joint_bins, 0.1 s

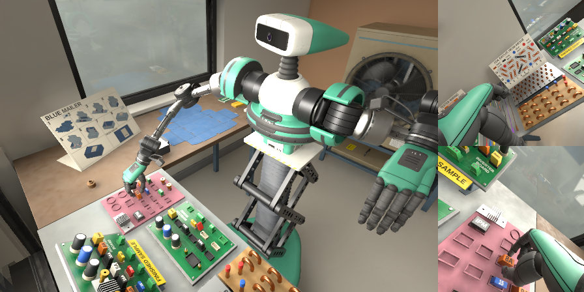R joints 34 63 -50 100 38 -49 45, 516 -324 28, 1 1 -100, 100 -5 1, 11, tips 15 29 125, 15 64 125, 6 44 74, -10 40 66, -21 39 59. L joints 112 115 -69 130 99 -88 16, 297 420 394, 0 -1 -100, -100 0 0, 96, tips 15 12 123, 21 -106 124, 4 -106 125, -13 -107 122, -28 -104 102. Torso joints 307. Base. Camera 775 449 783, -56 -60 -57, -73 69 0

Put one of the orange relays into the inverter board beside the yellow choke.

128 128 128 128 128 128 128 13 128 133 128 128 124 128 128 128 128 128 128 128 128 128 128 128 128 128 128 128 128 128 255 128 128 128 128 128 128 128 128 128 128 128 128 128 128 128 128 128 128 128
